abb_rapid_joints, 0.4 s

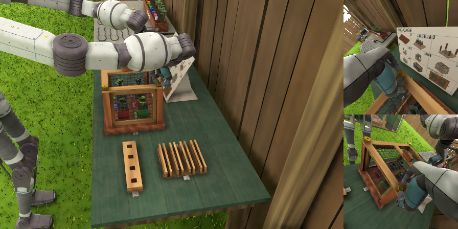R joints 83 25 -75 46 112 -93 -101, 792 -177 248, 0 1 -100, -50 86 1, 9, tips 24 37 132, 26 78 135, 9 54 80. L joints 76 28 -74 83 36 -109 112, 783 173 247, 0 -1 -100, -40 -92 0, 10, tips 24 -36 133, 26 -78 135, 9 -55 80. Torso joints 565. Base. Camera 576 -1374 939, 18 80 -58, 98 -20 3
T_ROB_R: MoveAbsJ [82.5,25.0,-75.3,45.7,111.6,-93.1,-101.2], vmax, fine, tool0;
T_ROB_R: g_MoveTo 8.8;
T_ROB_R: Set_thumb [24.0,36.7,132.4];
T_ROB_R: Set_index [26.3,77.5,134.9];
T_ROB_R: Set_middle [8.7,54.3,80.0];
T_ROB_L: MoveAbsJ [75.6,27.6,-73.9,82.8,36.2,-108.8,112.0], vmax, fine, tool0;
T_ROB_L: g_MoveTo 9.9;
T_ROB_L: Set_thumb [24.5,-36.1,133.1];
T_ROB_L: Set_index [26.2,-77.9,135.1];
T_ROB_L: Set_middle [8.9,-55.0,79.6];
Set_torso [564.7];
Set_base [0.0,0.0,0.0];

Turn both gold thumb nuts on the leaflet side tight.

T_ROB_R: MoveAbsJ [79.6,35.3,-74.4,62.9,109.5,-71.5,-69.1], vmax, fine, tool0;
T_ROB_R: g_MoveTo 0.0;
T_ROB_R: Set_thumb [25.0,42.6,130.7];
T_ROB_R: Set_index [27.3,70.8,132.6];
T_ROB_R: Set_middle [8.7,56.2,78.1];
T_ROB_L: MoveAbsJ [76.5,36.4,-77.2,92.1,36.4,-88.2,87.5], vmax, fine, tool0;
T_ROB_L: g_MoveTo 0.0;
T_ROB_L: Set_thumb [24.3,-42.9,130.8];
T_ROB_L: Set_index [27.3,-71.0,132.7];
T_ROB_L: Set_middle [8.9,-55.2,79.3];
